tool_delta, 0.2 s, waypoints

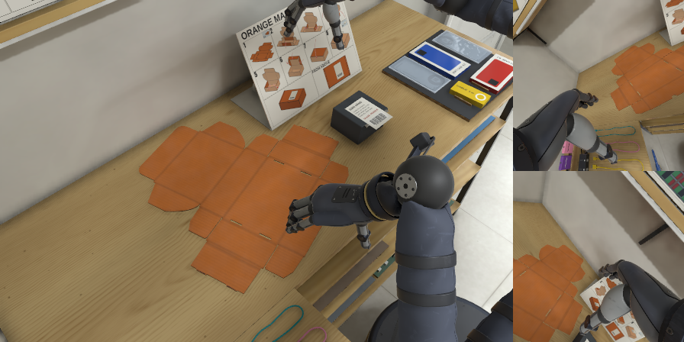R 120 583 865, 0 100 0, -90 0 44, 96, tips 15 -12 123, 21 106 124, 4 106 125, -13 107 122, -28 104 102. L 122 662 434, 0 100 0, 89 0 -45, 96, tips 15 12 123, 21 -106 124, 4 -106 125, -12 -107 122, -28 -104 102. Base. Camera 1855, 0 76 65, 100 0 0

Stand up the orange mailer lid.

R505556556489505484500 L501501499 B500500501
